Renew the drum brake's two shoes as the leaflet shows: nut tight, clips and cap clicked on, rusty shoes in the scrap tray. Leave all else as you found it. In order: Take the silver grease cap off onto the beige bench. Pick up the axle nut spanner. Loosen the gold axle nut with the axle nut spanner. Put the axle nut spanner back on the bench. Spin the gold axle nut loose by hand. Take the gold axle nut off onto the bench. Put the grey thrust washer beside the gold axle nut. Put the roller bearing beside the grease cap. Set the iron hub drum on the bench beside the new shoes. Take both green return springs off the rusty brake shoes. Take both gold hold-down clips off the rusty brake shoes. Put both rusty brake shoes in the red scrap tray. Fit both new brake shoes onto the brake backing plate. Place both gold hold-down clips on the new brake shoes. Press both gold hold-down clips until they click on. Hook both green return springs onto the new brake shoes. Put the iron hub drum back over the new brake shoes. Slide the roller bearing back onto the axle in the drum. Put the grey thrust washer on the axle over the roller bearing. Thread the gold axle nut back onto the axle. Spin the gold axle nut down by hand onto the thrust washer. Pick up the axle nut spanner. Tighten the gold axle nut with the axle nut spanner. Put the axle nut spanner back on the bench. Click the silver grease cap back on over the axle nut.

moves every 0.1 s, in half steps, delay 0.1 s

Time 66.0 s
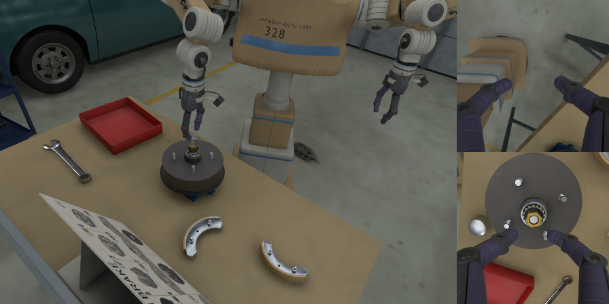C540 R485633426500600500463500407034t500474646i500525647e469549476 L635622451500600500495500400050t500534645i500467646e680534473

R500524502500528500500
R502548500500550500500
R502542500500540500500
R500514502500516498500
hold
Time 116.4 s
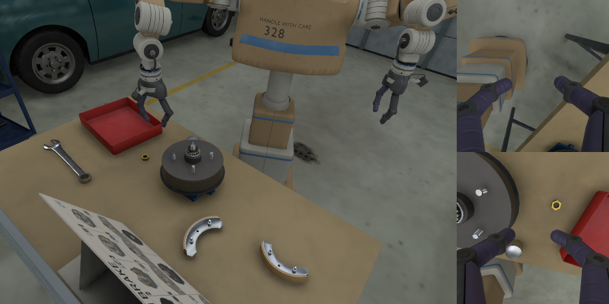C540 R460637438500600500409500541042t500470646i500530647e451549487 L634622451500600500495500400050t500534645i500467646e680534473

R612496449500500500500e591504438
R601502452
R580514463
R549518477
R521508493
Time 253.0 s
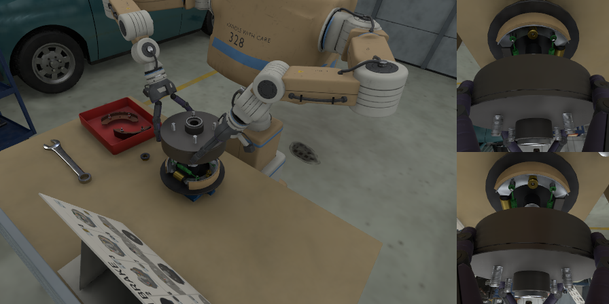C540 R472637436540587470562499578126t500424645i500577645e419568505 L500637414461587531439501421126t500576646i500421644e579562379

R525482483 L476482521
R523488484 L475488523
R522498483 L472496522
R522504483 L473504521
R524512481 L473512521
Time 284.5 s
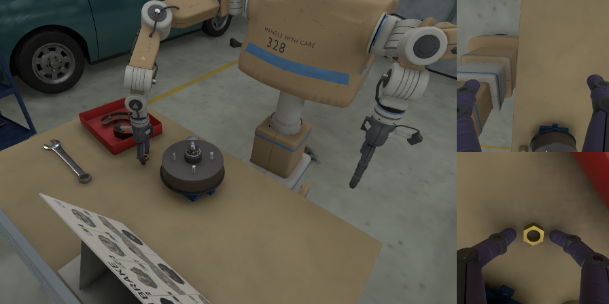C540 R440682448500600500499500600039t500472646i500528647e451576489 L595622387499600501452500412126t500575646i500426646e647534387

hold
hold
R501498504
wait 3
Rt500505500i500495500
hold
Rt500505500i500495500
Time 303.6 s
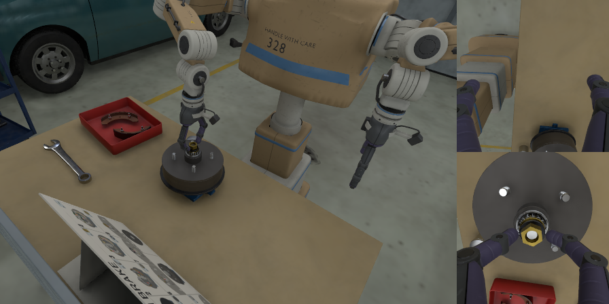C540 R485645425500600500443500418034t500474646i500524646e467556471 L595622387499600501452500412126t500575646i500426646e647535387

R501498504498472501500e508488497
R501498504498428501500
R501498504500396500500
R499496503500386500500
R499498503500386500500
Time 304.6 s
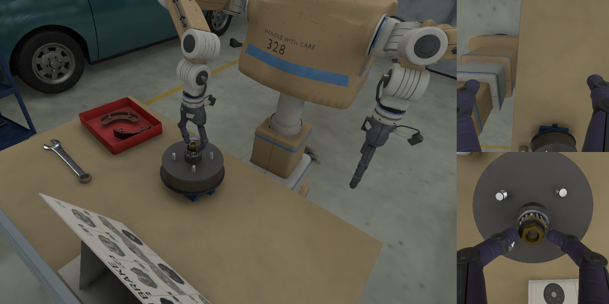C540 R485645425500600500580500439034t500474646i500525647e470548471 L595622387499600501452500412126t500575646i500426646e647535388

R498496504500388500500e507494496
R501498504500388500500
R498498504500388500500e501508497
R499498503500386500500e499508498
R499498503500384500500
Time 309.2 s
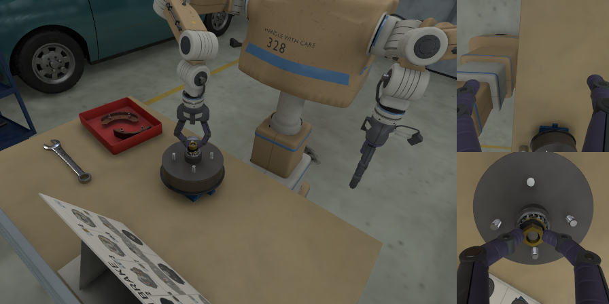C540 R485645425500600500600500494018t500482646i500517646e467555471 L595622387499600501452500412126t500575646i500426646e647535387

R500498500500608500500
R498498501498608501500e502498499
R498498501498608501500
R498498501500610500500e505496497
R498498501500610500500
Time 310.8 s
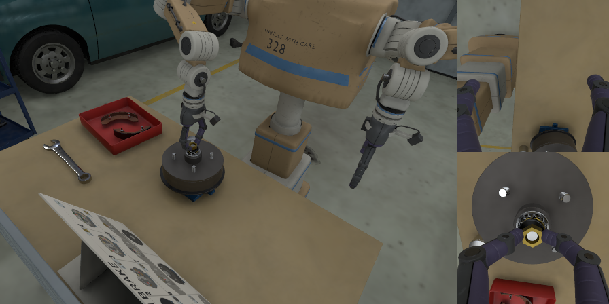C540 R485645425500600500443500418019t500481646i500517646e467555471 L595622387499600501452500412126t500575646i500426646e647535387

Rt500496500i500504500
Rt500495500i500507500
Rt500495500
Rt500498500
hold
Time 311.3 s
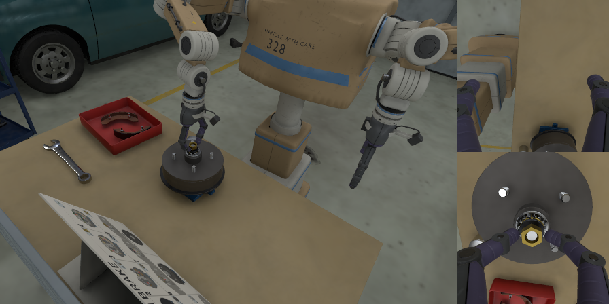C540 R485645425500600500443500418032t500475646i500523647e467555471 L595622387499600501452500412126t500575646i500426646e647535387

R499498506500478500500
R499498506500434500500
R501498504500400500500
R501496502499388498500
R499498503500386500500e513478494
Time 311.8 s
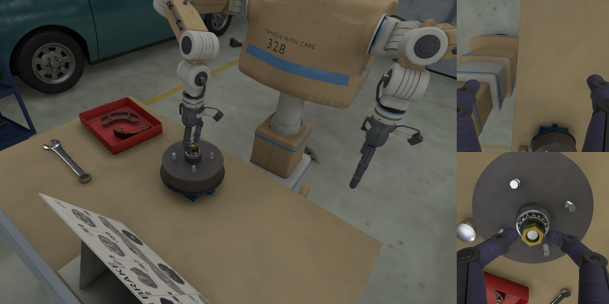C540 R485645425500600500488500401034t500474646i500525647e468552471 L595622387499600501452500412126t500575646i500426646e647535387

R498498504500386500500
R499498506500388500500
R501498504500388500500e516480495
R499496503500384500500
R499496503500384500500e509490496
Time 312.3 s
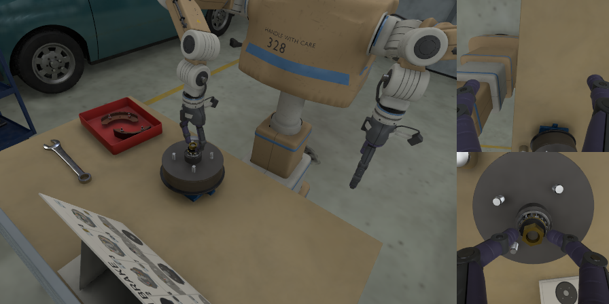C540 R485645425500600500571500429034t500474646i500525647e470547471 L595622387499600501452500412126t500575646i500426646e647535387

R499496503500386500500e502500499
R501498504500388500500e501506497
R499498503500388500500
R499498503500386500500e502502499
R499498503500384500500
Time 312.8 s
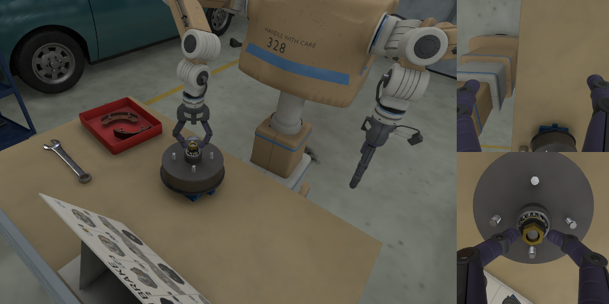C540 R485645425500600500598500522034t500474646i500525647e471545470 L595622387499600501452500412126t500575646i500426646e647534387

R501498504500388500500e501508497
R501496504500388500500e499508498
R498498504500386500500
R498498504500386500500e503500498
R501496502500388500500e502506496
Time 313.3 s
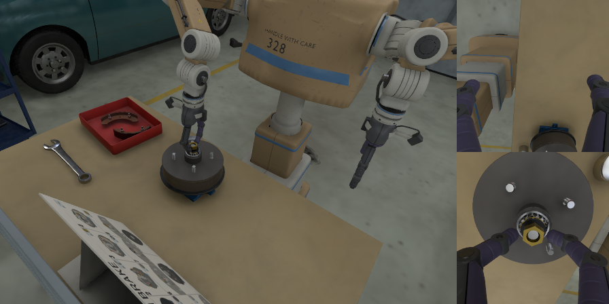C540 R485645425500600500532500595034t500474646i500525647e471545470 L595622387499600501452500412126t500575646i500426646e647535387

R501498504500386500500
R501498504500386500500e502506496
R499498503500386500500
R499498503500388500500e502502499
R499496503499384498500e502502499
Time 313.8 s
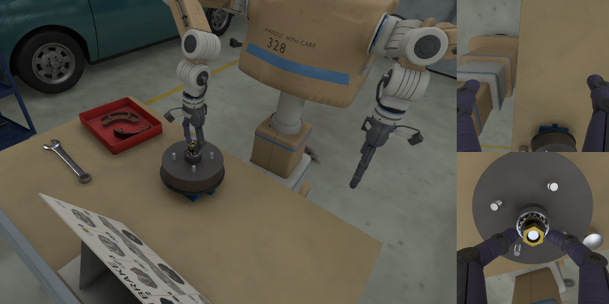C540 R485645425500600500438500579034t500474646i500525647e471546470 L595622387499600501452500412126t500575646i500426646e647535387

R499498506500386500500e499508498
R499498503500408500500
R499498503500454500500e499508498
hold
hold
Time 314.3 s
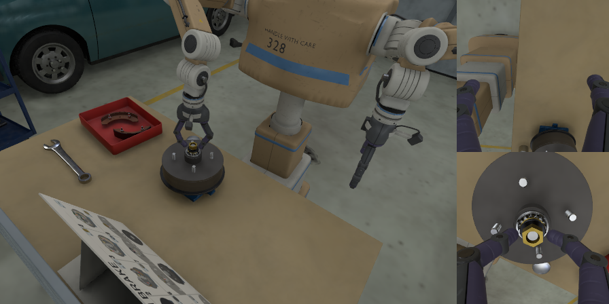C540 R485645425500600500400500509034t500474646i500525647e471546470 L595622387499600501452500412126t500575646i500426646e647535387

hold
R501496504500498500500t500505500i500495500
R501496504500494500500
R499498503500492500500t500505500i500495500
R499500503499490498500t500505500i500495500
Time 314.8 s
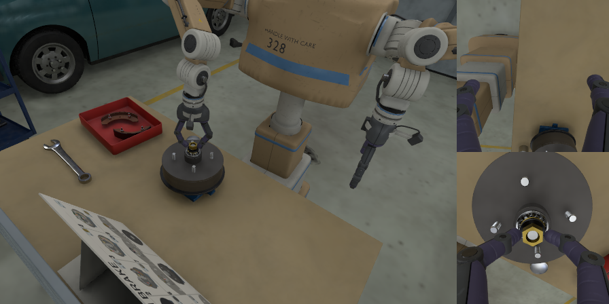C540 R485645425500600500400500506025t500479646i500521647e471546470 L595622387499600501452500412126t500575646i500426646e647535387

R499500503499490498500t500505500i500495500
R501498504500500500500t500501500i500499500
R499498503500542500500t500505498i500491497
R499498503500586500500t500511495i500483493
R499498503500610500500t500515494i500477490
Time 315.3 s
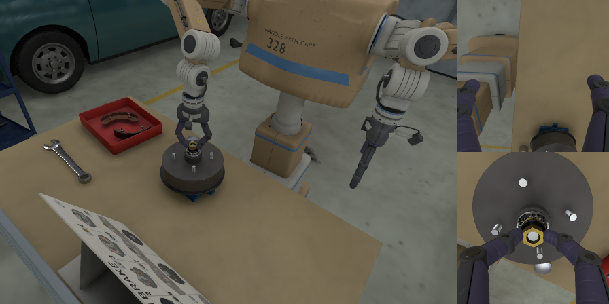C540 R485645425500600500404500529019t500482646i500518647e470548471 L595622387499600501452500412126t500575646i500426646e647535387

R501498504500616500500
R501498504500616500500t500515494i500478490
R501498504500616500500
R501498504501616502500i500477490
R502498503501614502500e502510496
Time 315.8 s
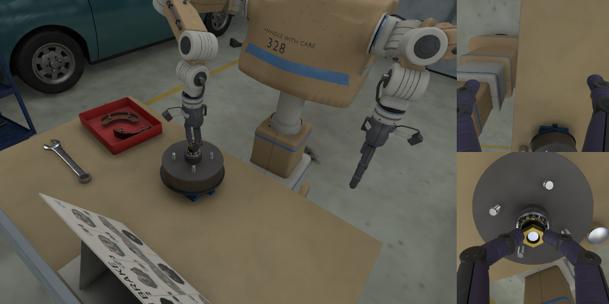C540 R485645425500600500466500594018t500483646i500517646e467553471 L595622387499600501452500412126t500575646i500426646e647535387

R502498503500614500500
R502496503500614500500e503498498
R501498502500616500500
R501498502500614500500e505498497
R501498502500618500500
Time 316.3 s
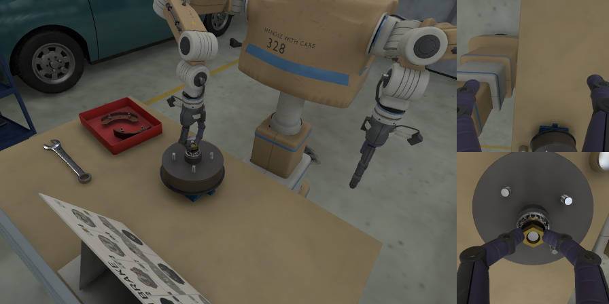C540 R485645425500600500570500572018t500483646i500517646e467555471 L595622387499600501452500412126t500575646i500426646e647535387

R501496502500616500500e507498496
R501498502500614500500e505496497
R501498502498616501500
R501496502498616501500e503498498
R500498500500616500500
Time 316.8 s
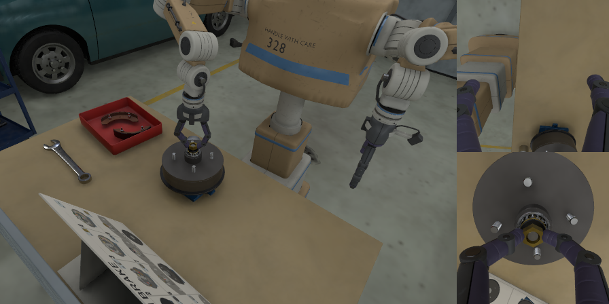C540 R485646425500600500599500487018t500482646i500517646e467555471 L595622387499600501452500412126t500575646i500426646e647535387

R500498500500614500500e507498496
R500498500500614500500
R498496501498614501500e502500499
R498498501498616501500e502496499
R498498501498614501500
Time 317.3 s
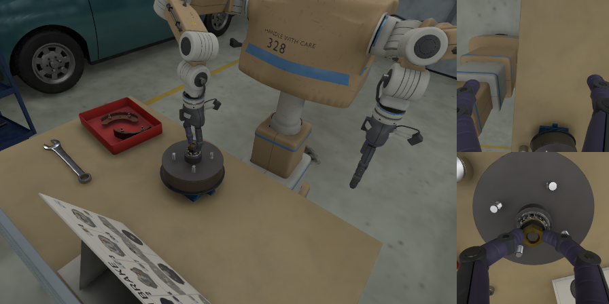C540 R485646425500600500541500409018t500482646i500517646e467555471 L595622387499600501452500412126t500575646i500426646e647535387

R498496501500618500500e503500498
R497498502499614498500
R499498503498610501500e497508499
R498498504498570501500
hold
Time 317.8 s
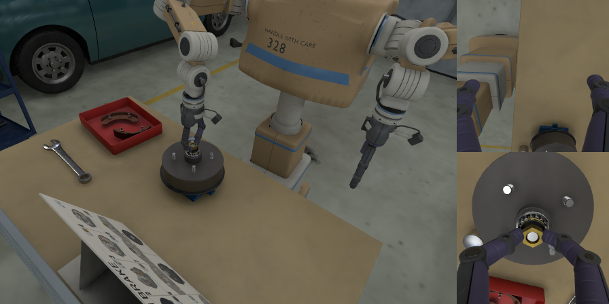C540 R485646425500600500444500417018t500482646i500517646e467556471 L595622387499600501452500412126t500575646i500426646e647534387

hold
R499496503500500500500
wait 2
Rt500512496i500484494
Rt500504499i500494498
Rt500499500i500501500
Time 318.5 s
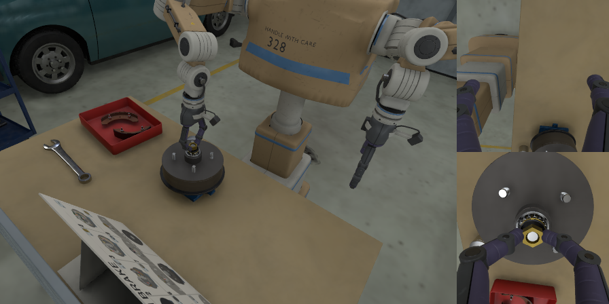C540 R485646425500600500442500418020t500481646i500518646e467556471 L595622387499600501452500412126t500575646i500426646e647534387

Rt500497500i500503500
Rt500495500i500505500
Rt500494500i500507500
Ri500505500
Rt500498500
R501498504500492500500
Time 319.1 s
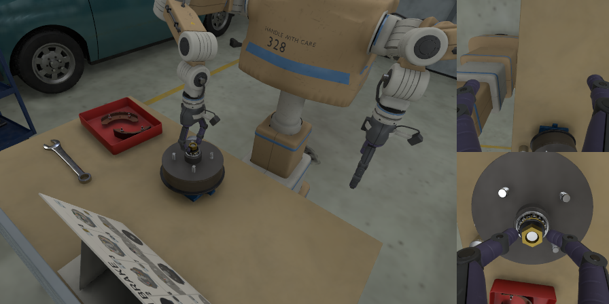C540 R485645425500600500442500418034t500474646i500525647e467556471 L595622387499600501452500412126t500575646i500426646e647534387

R499498503500456500500
R499496503500414500500
R498496504500390500500
R501496504500388500500e509474499
R501498504500388500500
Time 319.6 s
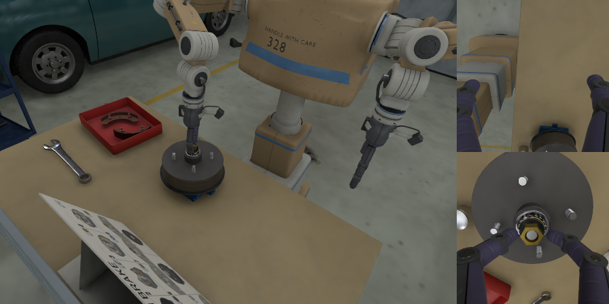C540 R485645425500600500499500400034t500474646i500525647e467554471 L595622387499600501452500412126t500575646i500426646e647534387

R501498504500388500500
R499496503500386500500
R499498503502386499500e516476495
R499498503502388499500
R499498503500386500500e508490497
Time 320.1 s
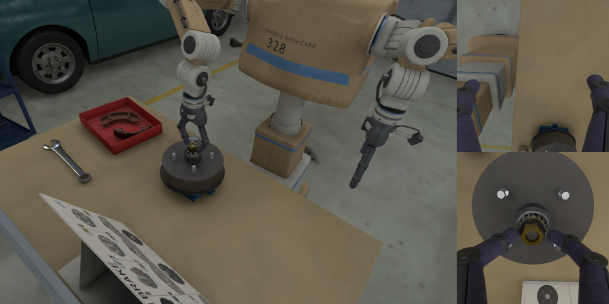C540 R485645425500600500584500445034t500474646i500525647e470548470 L595622387499600501452500412126t500575646i500426646e647535387

R501498504499386498500
R499498506499386498500e500502500
R499496503500386500500e501508497
R499498503500386500500
R499496503500388500500e507498496
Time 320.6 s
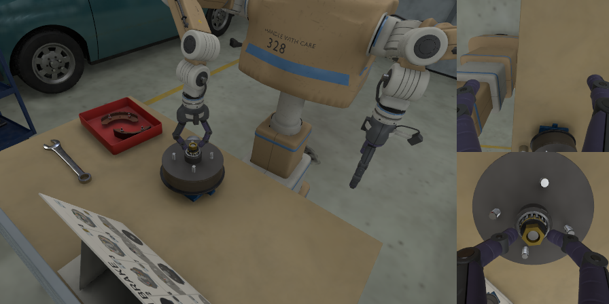C540 R485645425500600500591500542034t500474646i500525647e471546470 L595622387499600501452500412126t500575646i500426646e647535387

R501498504500388500500e500502500
R501498504500386500500e497508499
R499498503500386500500
R499498503500388500500e502502499
R499498503499386498500
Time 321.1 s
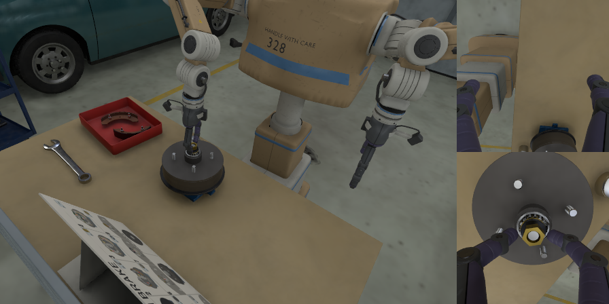C540 R485645425500600501504499600034t500474646i500525647e472546470 L595622387499600501452500412126t500575646i500426646e647535387

R499498506499386498500e499506498
R499496503498386501500e499506498
R499498503500388500500
R499498503500388500500e503500498
R499496503499386498500e502500499
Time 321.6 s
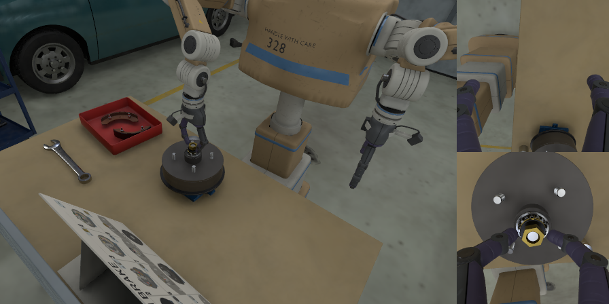C540 R485645425500600500417500556034t500474646i500525647e472545470 L595622387499600501452500412126t500575646i500426646e647535387

R499498506500394500500e498502501
R501498504500430500500
hold
R499498503
hold
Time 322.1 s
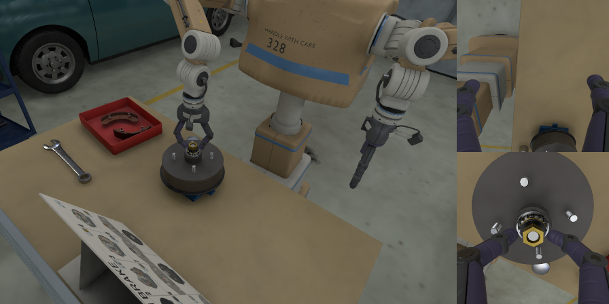C540 R485645425500600500400500509034t500474646i500525647e472545470 L595622387499600501452500412126t500575646i500426646e647535387

R499498503500500500500t500506500i500495500
R499496503500498500500
R501496504500496500500t500506500i500495500
R501498504500494500500t500506500i500495500
R499500503500494500500t500506500i500495500
R499500503500494500500t500502500i500499500
